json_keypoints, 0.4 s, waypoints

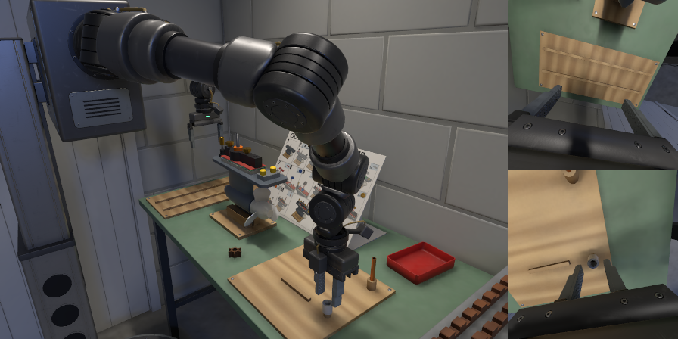R 368 -529 58, 0 0 -100, 3 -100 0, 38. L 469 250 213, 0 0 -100, -100 -4 0, 110. Base. Camera -77 -959 560, 50 80 -34, 84 -54 -3
{"right": {"points": [368.3, -528.2, 177.7, 367.3, -499.9, 57.6, 368.9, -557.6, 57.8]}, "left": {"points": [468.4, 250.1, 332.8, 403.5, 247.3, 212.7, 533.5, 251.9, 212.9]}, "base": [0.0, 0.0, 0.000]}

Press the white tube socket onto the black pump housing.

{"right": {"points": [369.0, -528.4, 150.8, 367.9, -500.1, 30.7, 369.5, -557.8, 31.0]}, "left": {"points": [468.6, 250.1, 332.7, 403.7, 247.3, 212.6, 533.6, 251.9, 212.8]}}
